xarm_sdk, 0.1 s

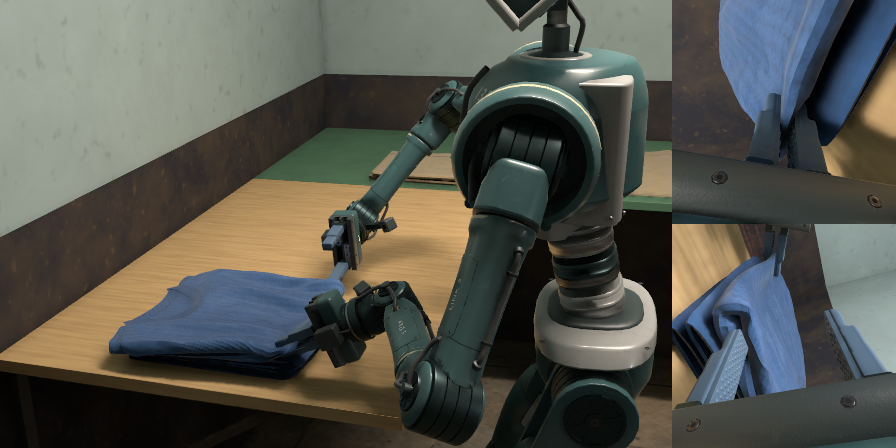R 425 -155 903, 2 100 -9, 6 9 99, 65. L 425 105 856, 90 0 -44, -44 2 -90, 8. Base. Camera -21 1254 1489, 28 -90 -33, -96 -28 -3
right.set_servo_cartesian([424.9, -154.9, 902.5, 95.3, -3.5, 178.8])
right.set_gripper_position(502)
left.set_servo_cartesian([424.6, 105.4, 856.3, -116.0, 1.0, -90.6])
left.set_gripper_position(59)
base.move(0.0, 0.0, 0.0)

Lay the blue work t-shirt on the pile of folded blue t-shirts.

right.set_servo_cartesian([425.9, -152.9, 897.4, 94.8, -3.5, 178.8])
left.set_servo_cartesian([425.0, 105.6, 856.0, -116.0, 1.0, -90.6])
left.set_gripper_position(49)
base.move(0.0, -0.2, 0.0)
